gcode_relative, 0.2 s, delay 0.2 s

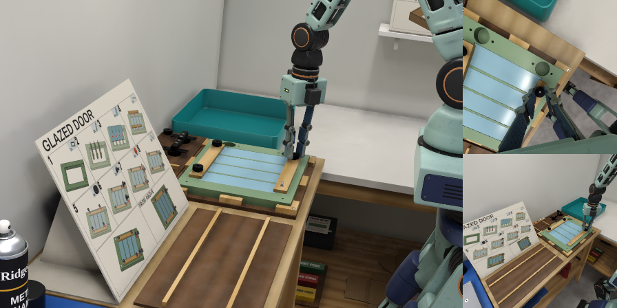R 379 -150 904, 0 0 -100, -72 -69 0, 22. Base. Camera 198 1592 1534, 18 -92 -35, -97 -22 9

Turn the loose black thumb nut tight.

G91 G1 X0.0 Y0.0 Z0.0 A0.0 B0.0 C-8.9 S18.0
